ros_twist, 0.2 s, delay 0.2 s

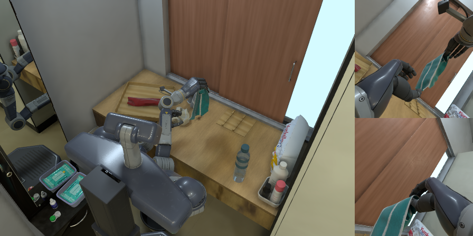R 659 119 1183, 81 -25 -53, 51 -16 85, 0, tips 17 46 122, 22 59 125, 4 56 125, -13 51 122, -28 54 109. L 553 182 995, 70 -71 7, -63 -66 -40, 40, tips 15 -20 124, 21 -74 125, 4 -74 125, -13 -75 122, -27 -77 109. Base. Camera -410 -548 2235, 55 43 -72, 60 -80 -1

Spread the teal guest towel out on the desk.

right_twist: {linear: {x: 0.000, y: 0.000, z: 0.000}, angular: {x: 0.00, y: 0.00, z: 0.00}}
right_gripper: {position: 0.000}
right_thumb: {thumb_x: 0.000, thumb_y: 0.000, thumb_z: 0.000}
right_index: {index_x: 0.000, index_y: 0.000, index_z: 0.000}
right_middle: {middle_x: 0.000, middle_y: 0.000, middle_z: 0.000}
right_ring: {ring_x: 0.000, ring_y: 0.000, ring_z: 0.000}
right_little: {little_x: 0.000, little_y: 0.000, little_z: 0.000}
left_twist: {linear: {x: 0.045, y: -0.059, z: 0.002}, angular: {x: 0.00, y: 0.00, z: 0.00}}
left_gripper: {position: 0.028}
left_thumb: {thumb_x: 0.000, thumb_y: -0.008, thumb_z: 0.000}
left_index: {index_x: 0.000, index_y: 0.008, index_z: 0.000}
left_middle: {middle_x: 0.000, middle_y: 0.009, middle_z: 0.000}
left_ring: {ring_x: 0.000, ring_y: 0.000, ring_z: 0.000}
left_little: {little_x: 0.000, little_y: 0.000, little_z: 0.000}
cmd_vel: {linear: {x: 0.000, y: 0.000}, angular: {z: 0.00}}
